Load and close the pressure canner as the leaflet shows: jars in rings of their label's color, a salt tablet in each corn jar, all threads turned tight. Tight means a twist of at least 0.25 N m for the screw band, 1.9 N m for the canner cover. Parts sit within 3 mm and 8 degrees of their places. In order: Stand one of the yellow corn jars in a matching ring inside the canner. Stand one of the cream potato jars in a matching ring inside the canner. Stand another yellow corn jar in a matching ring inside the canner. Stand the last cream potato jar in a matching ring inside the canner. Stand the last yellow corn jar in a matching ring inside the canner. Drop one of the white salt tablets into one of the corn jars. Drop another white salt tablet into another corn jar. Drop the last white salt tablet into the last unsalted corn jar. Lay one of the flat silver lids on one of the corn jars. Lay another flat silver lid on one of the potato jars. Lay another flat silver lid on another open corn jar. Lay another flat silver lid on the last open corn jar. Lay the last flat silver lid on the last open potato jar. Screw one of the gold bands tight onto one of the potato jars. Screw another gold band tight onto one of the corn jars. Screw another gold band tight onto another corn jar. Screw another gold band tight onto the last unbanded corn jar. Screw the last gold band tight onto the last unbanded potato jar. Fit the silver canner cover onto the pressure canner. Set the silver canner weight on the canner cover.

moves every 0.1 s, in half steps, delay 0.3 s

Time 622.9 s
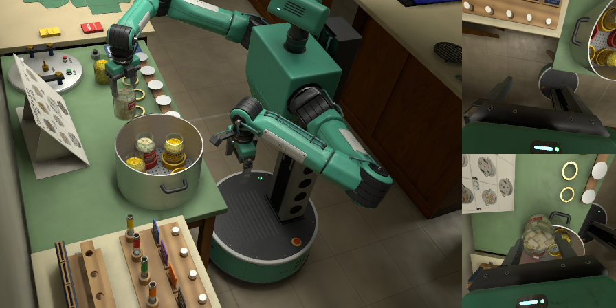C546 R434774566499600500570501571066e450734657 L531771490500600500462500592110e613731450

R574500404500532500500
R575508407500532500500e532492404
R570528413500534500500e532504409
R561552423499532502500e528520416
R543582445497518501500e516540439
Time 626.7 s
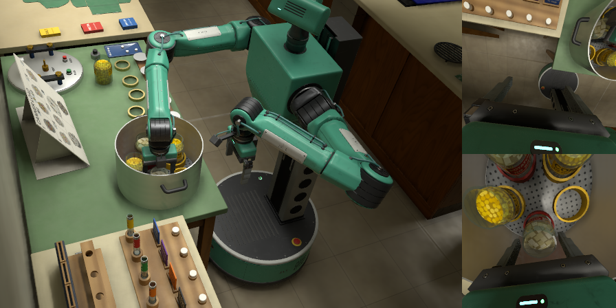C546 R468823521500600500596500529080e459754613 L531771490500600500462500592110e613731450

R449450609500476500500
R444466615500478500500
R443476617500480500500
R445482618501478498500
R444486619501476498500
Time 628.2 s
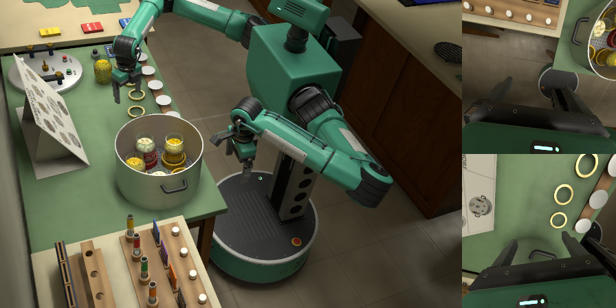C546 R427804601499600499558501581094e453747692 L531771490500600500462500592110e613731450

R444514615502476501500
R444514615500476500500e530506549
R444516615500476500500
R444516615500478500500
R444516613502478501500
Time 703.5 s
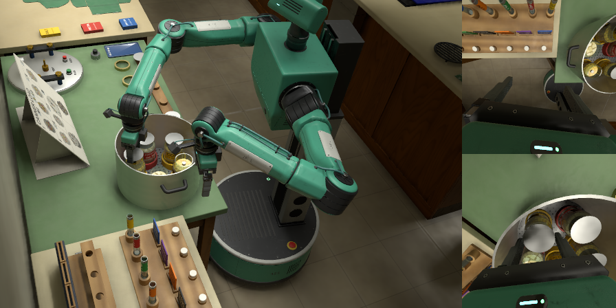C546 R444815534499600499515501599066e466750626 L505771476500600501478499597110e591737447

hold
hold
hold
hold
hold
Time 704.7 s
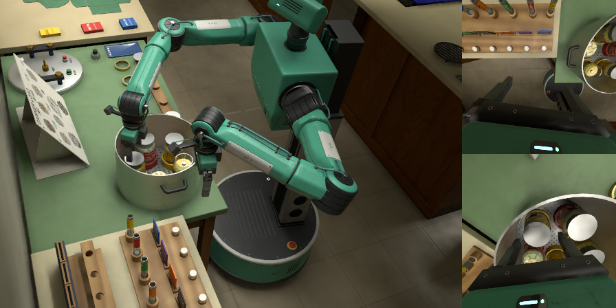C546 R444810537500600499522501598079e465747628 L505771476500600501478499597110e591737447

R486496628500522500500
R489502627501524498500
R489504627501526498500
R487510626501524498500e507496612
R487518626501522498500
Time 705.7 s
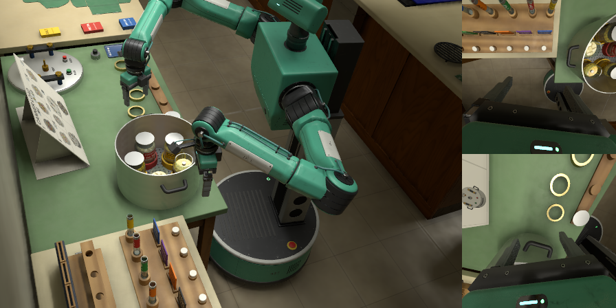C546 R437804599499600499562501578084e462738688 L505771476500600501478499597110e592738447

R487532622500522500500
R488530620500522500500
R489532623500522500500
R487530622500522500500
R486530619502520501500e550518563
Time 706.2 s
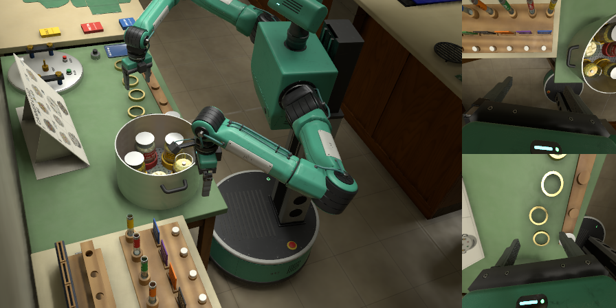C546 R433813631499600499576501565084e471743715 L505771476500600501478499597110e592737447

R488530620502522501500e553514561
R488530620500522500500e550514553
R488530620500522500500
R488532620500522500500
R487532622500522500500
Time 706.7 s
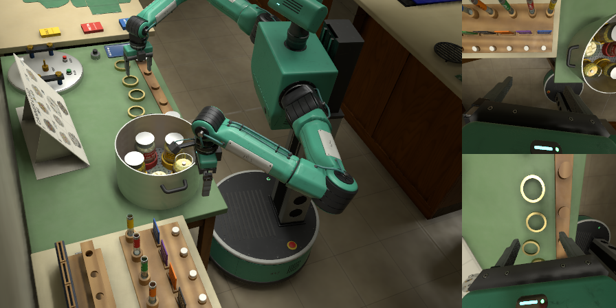C546 R429821663499600500588501548084e486749736 L505771476500600501478499597110e592737447

R488530620502522501500
R486530619502520501500
R487532618500518500500
R487536616500518500500e524508514
R489540608502520501500e514504507
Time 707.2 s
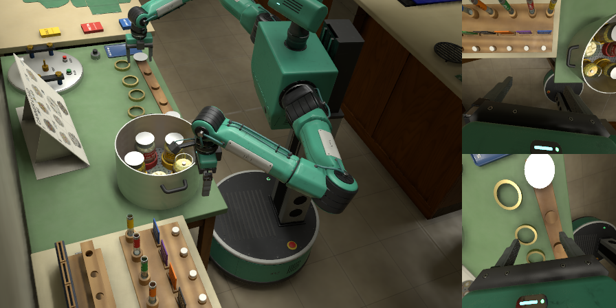C546 R425830696499600500596501529084e500754748 L505771476500600500478499597110e592737447

R492540578502520501500
R497534545502516501500
R499518517500510500500
hold
hold
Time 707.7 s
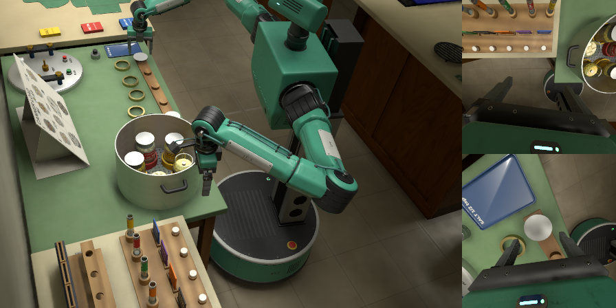C546 R421841725500600500599500511084e506757752 L505771476500600500478500597110e591737447

hold
R502498501
hold
R503500499
R502498496
R502498496
hold
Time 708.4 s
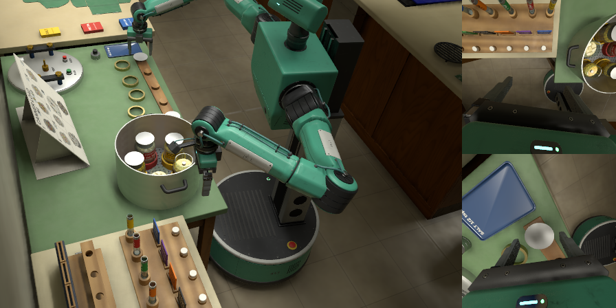C546 R421844727500600500600500507084e505757752 L505771476500600500478500597110e591737447

hold
R503512499
R503524499
R502520501
R502508501
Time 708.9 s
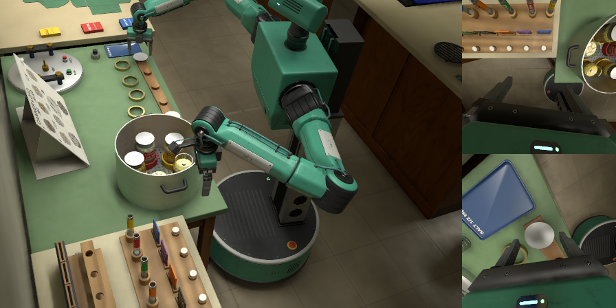C546 R421844727500600500600500507084e505757752 L505771476500600500478500597110e591737447

hold
R503498499501500503479
R502498501
R502498501500500500500
hold
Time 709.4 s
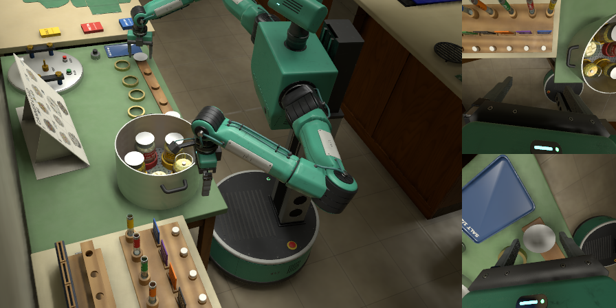C546 R421848727500600500600500507084e504758751 L505771476500600500478500597110e591737447

R501494498
R506478492500496500500
R510458478500492500500
R521442446500490500500
R532438413500488500500
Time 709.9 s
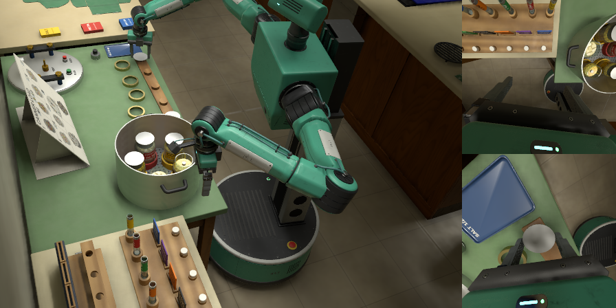C546 R421848727499600500600501507067e505758751 L505771476500600500478500597110e591737447

R540444393500488500500
R543456385500490500500e486488491
R544462384498490499500e475484484
R544464384499488497500e469484481
R545464382499488497500e461488475
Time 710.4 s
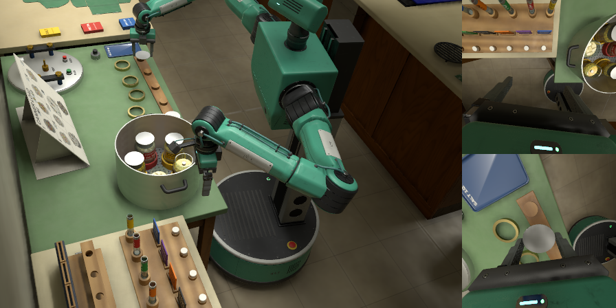C546 R427834710499600500599501516067e507756753 L505771476500600500478500597110e591737447

R544464384500488500500e454486467
R542464383500488500500e446482459
R543466385500488500500e444480454
R544466384498488499500e440478445
R544464384498488499500e438476440
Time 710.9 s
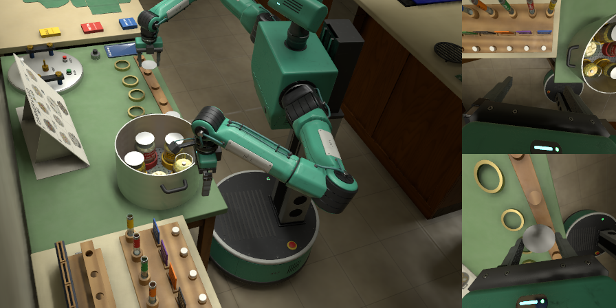C546 R438825678499600500596501526067e499752747 L505771476500600500478500597110e591737447

R543464385498488499500e436474430
R544464384500488500500e434476420
R541464385500488500500e436476415
R542464383498488499500e440474407
R544466384498488499500e445472401
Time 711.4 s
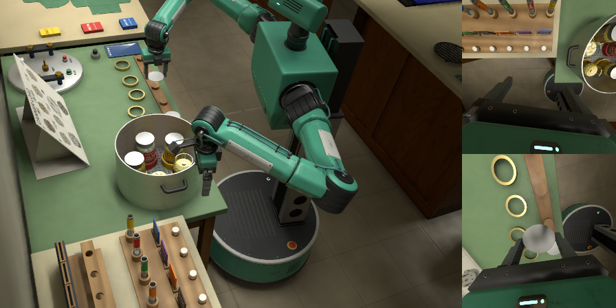C546 R450816647499600500593501537067e483746732 L505771476500600500478500597110e591737447

R543466385498488499500e451472393
R543464385500490500500
R541466385499490502500
R542472383497486501500
R542480383498484499500e477484381
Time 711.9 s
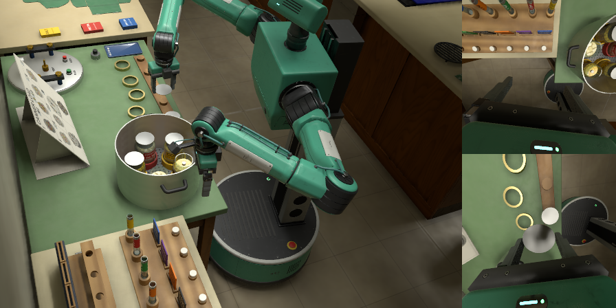C546 R461807615500600500588500547067e468738707 L505771476500600500478500597110e591737447

R543488385498486499500
R544494384499490502500
R545500382499488502500
R543500381498486499500
R543500381498486499500e515504379
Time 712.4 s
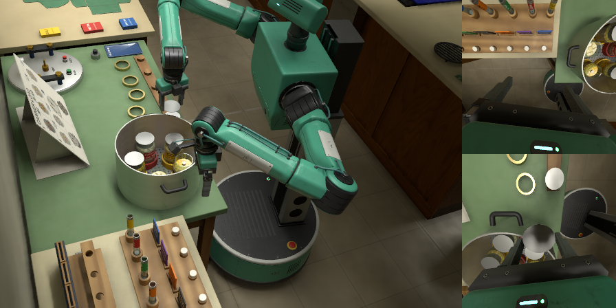C546 R472800583500600500582500557067e461733674 L505771476500600500478499597110e591737447

R541508385497488501500
R538534396497490501500
R530560417497492501500
R516566452
R505554485
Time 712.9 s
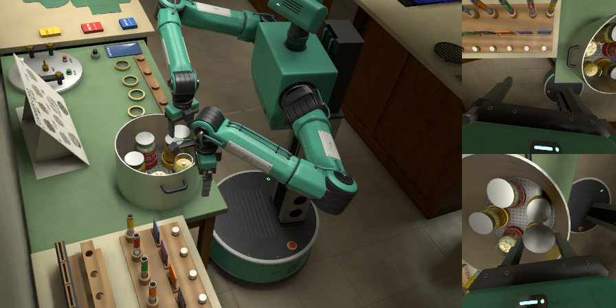C546 R484801550500600500575500566067e464734640 L505771476500600500478499597110e591737447

R502532501
R500510504500500500500
hold
hold
hold
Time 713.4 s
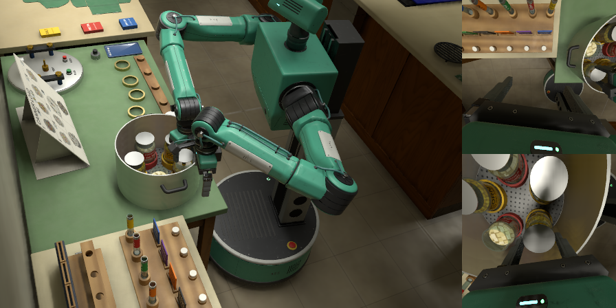C546 R489815538499600499573501569067e466742627 L505771476500600500478499597110e591737447

hold
R500498504
R500498504
hold
hold
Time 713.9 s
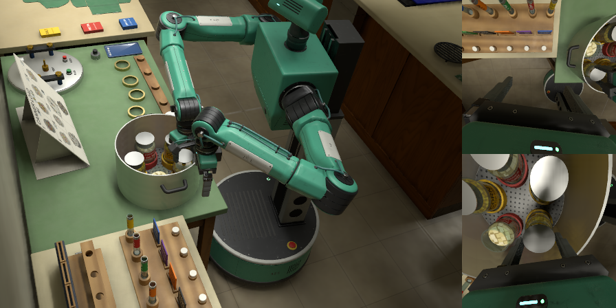C546 R488815538500600499572501569067e466743627 L505771476500600501478499597110e591737447

R501514503
R501526503
R501522503
R502508501500500500512
hold
hold
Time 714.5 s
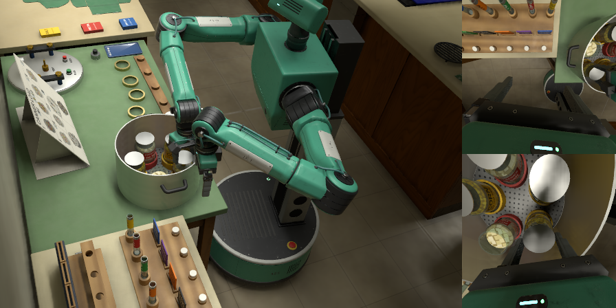C546 R488818538500600500572500569067e466744627 L505771476500600501478499597110e591737447

R501498503
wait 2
R500476504
R496450509 L502496505500502500500
R480420524 L499482515500508500500
R461404541 L495472533500516500474
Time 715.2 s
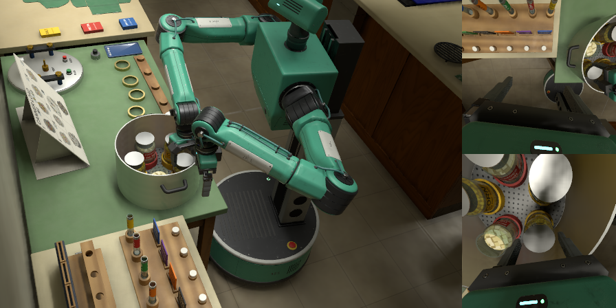C546 R488820538500600500572500569079e466745627 L505771476500600501478499597110e591737447

R441410560 L484480572500522500500
R425430575 L476500606500526500500
R414450583 L473518622500524500500e433448519
R411460586e488484587 L473528622500522500500e427446523
R412464584e492486582 L475532619500522500500e420450529
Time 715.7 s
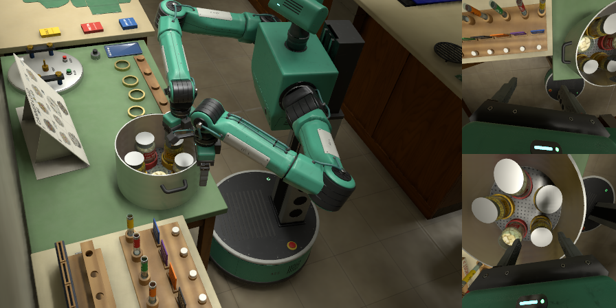C546 R480800546499600499572501569079e464735638 L504768483500600501488499599084e587733448

R412466584 L477534620502524501500e411456533
R411466586 L475534623502524501500e403460541
R410464588 L473532622502524501500e397462549
R410466588 L473532622502524501500e396468557
R411466586 L475534623501524503500e391474568
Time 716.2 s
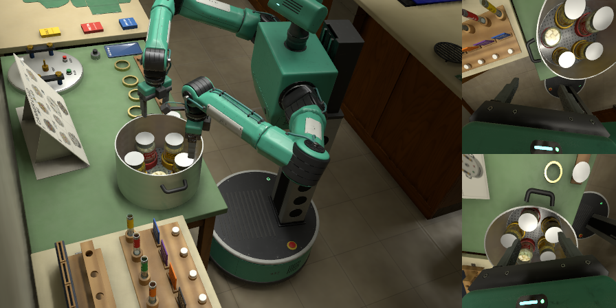C546 R456789568500600499572500569079e461731661 L497775514501600500510500600084e567719454

R412466584 L476534621501524503500e393480573
R411464586 L474534620502526501500e394486580
R411464586 L474534620502524501500e396494588
R411464586 L473534622502524501500e399502592
R410464583 L476532621502524501500e406510597
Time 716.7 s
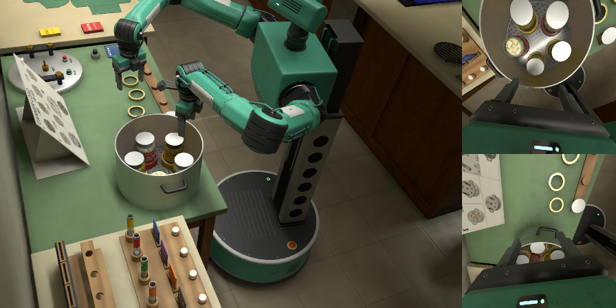C546 R431780591500600500572500569079e462730679 L490785546500600500531500595084e539710470

R412468584 L475532619502524501500e414516599
R412470584 L475536619502522501500e420522604
R416478580 L476538617502520501500e428526605
R436496561 L477542615501522503500
R460510539 L477550611501524503500
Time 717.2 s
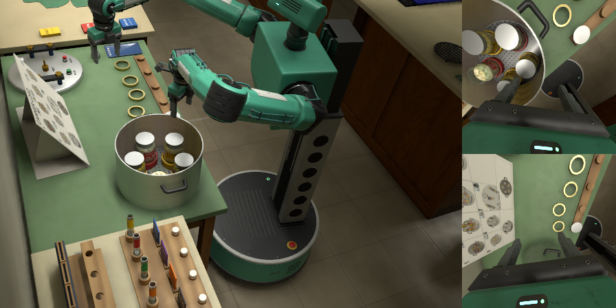C546 R406771614500600500572500569079e463729687 L482794578501600500552499585084e514710496

R483510516 L478568598502528501500
R497502501 L482586585502530501500e452568588
L485598570501526503500e462568581
L487604560501522503500e468574573
L488610554500520500500e473582567
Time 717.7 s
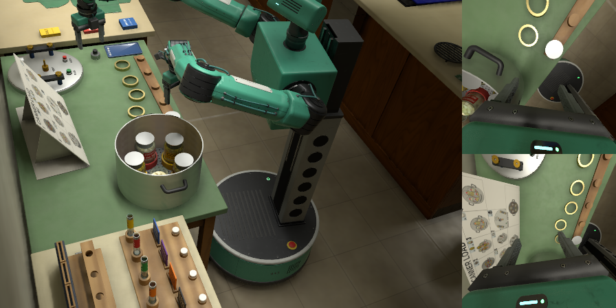C546 R391771629500600500572500569079e463731686 L476808607501600500569499572084e497720523

R503498499 L489606546499520502500e480580561
L494586532501518503500e487568542
L497560516501516503500e493548525
L498530504e497524512
hold
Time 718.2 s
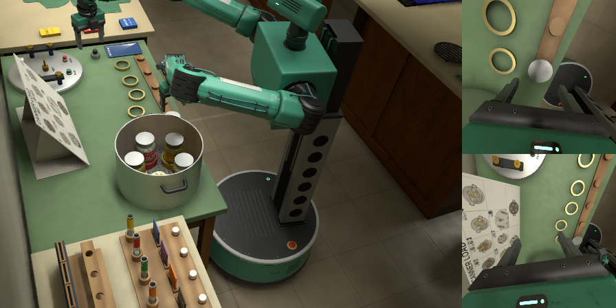C546 R391771628499600500573500569079e463731686 L472836624501600500583499556084e489739543

hold
hold
hold
hold
R504498495 L502496496
R505496494
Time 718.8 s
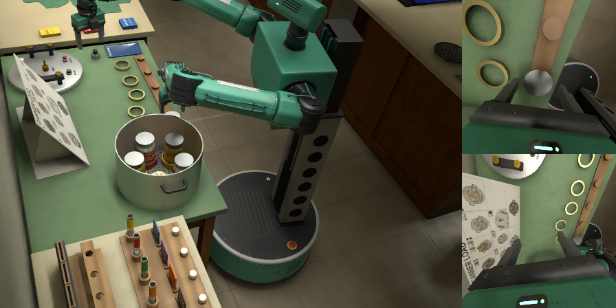C546 R391771628499600500573500569079e463731686 L471844626500600500587500550084e488745546

hold
hold
hold
L502512496
L503524495
L503520495
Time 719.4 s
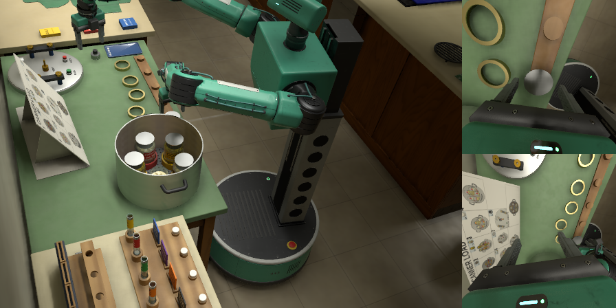C546 R391770628499600500573500569079e463731686 L471844626500600500587500550084e488745546

L504508497
L503502499
L503500499500500500479
hold
hold
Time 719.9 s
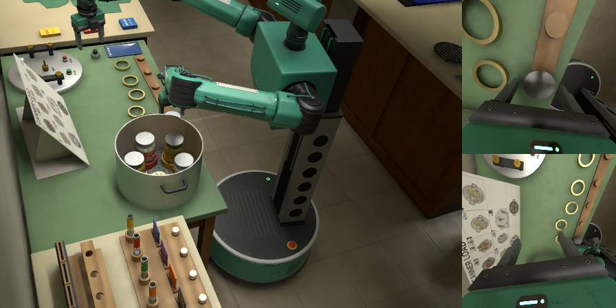C546 R391770628500600500573500569079e463731686 L471848625500600500587500550084e487748546

hold
L503494499
L502474496
L501450489
R505498498 L501418474e508448464
L502396454e514432447
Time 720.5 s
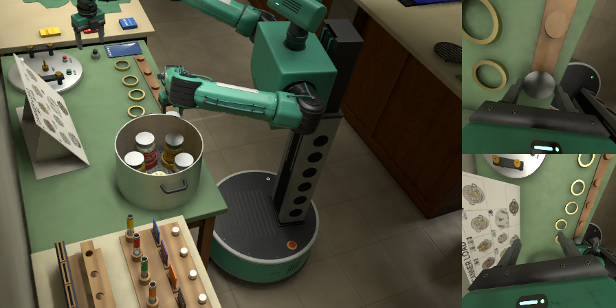C546 R391770628499600500573500569079e463731686 L471848625501600500587500550067e487748546

L500386440e520430430
L499388431e525436419
L500394425e529442419
L500402420e535448417
L499414409e540458411
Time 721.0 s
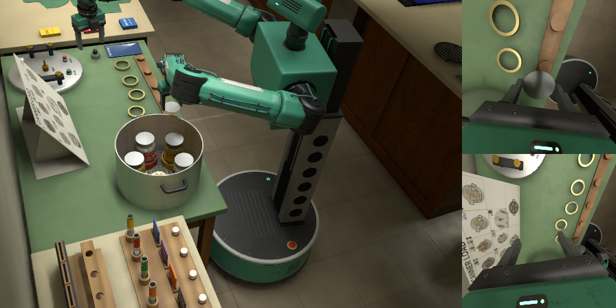C546 R391771628499600500573500569079e463731686 L471826617500600500587500550067e491733534

L500432396e545470404
L500460383500498500500e547486401
L500486374e549502397
L500502369e552512399
L500508369e557516403
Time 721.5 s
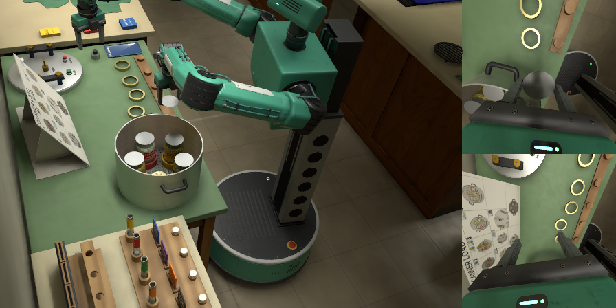C546 R391771628500600500573500569079e463731686 L470802594500600500587500550067e501719511

L501512372e558522410
L501516372e559526417
L501520372e561530423
L500522374e561532431
L500528378e559532440
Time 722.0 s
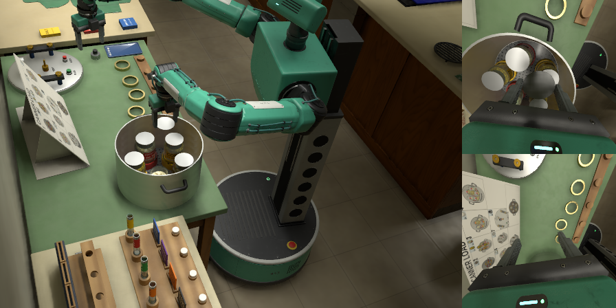C546 R391771627499600500573500569079e463731686 L470802560500600501586499550067e517721483

L501538385498498499500e553534448
L500542420
L503540457
L501522485
L501506498
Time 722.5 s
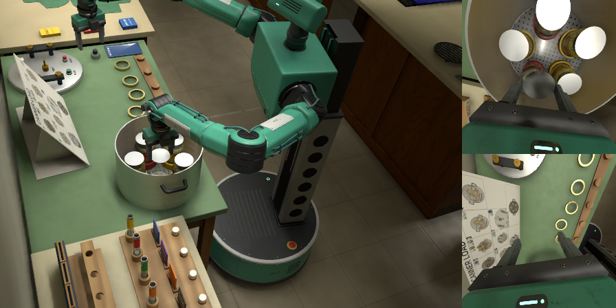C546 R391770627499600500573500569079e463731686 L470809527500600501586499551067e534729465

hold
hold
hold
R502498501 L502498501
hold
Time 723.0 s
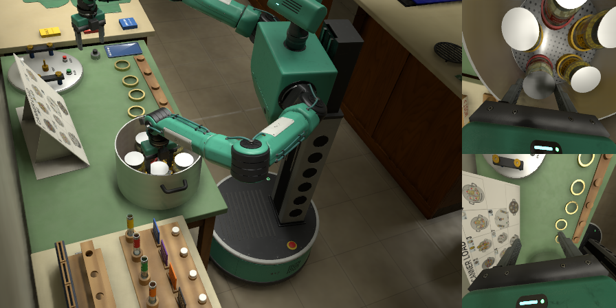C546 R391770627499600500573500569079e463731686 L469815521500600501586499551067e536733462

L503498504
hold
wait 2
L501514503
L501528503
L501524503
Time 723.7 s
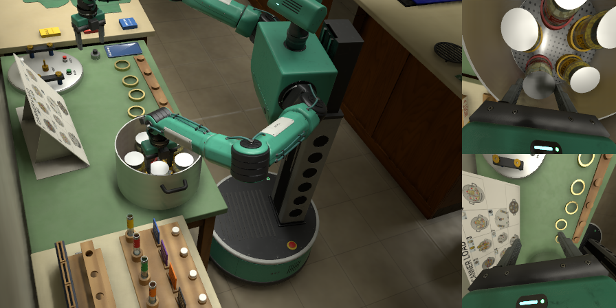C546 R391770627499600500573500569079e463731686 L470815522500600501586499551067e536733462

L501510503500500500512
hold
L502498501
hold
hold
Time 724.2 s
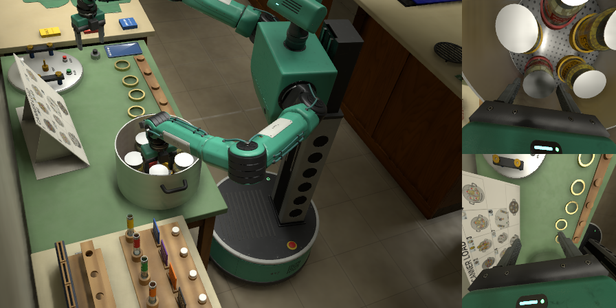C546 R391771627499600500573500569079e463731686 L469820522501600501586499551079e535735463

hold
hold
L502500501500500500484
hold
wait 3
L503496499
